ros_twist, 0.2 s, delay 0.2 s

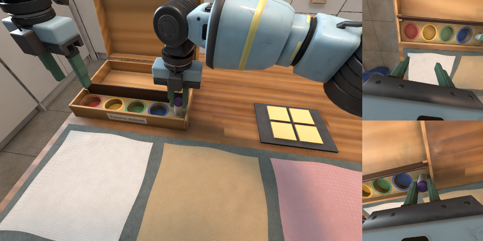R 578 8 73, 0 0 -100, -16 -99 0, 24. L 553 246 174, 0 -1 -100, -32 -95 1, 65. Base. Head 0 50. Camera 236 0 402, 64 0 -77, 0 -100 0

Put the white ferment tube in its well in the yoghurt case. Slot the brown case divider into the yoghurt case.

right_twist: {linear: {x: 0.000, y: 0.000, z: -0.013}, angular: {x: 0.00, y: 0.00, z: 0.00}}
right_gripper: {position: 0.000}
left_twist: {linear: {x: 0.000, y: 0.000, z: 0.000}, angular: {x: 0.00, y: 0.00, z: 0.00}}
left_gripper: {position: 0.065}
cmd_vel: {linear: {x: 0.000, y: 0.000}, angular: {z: 0.00}}
head: {pan: 0.00, tilt: 0.00}
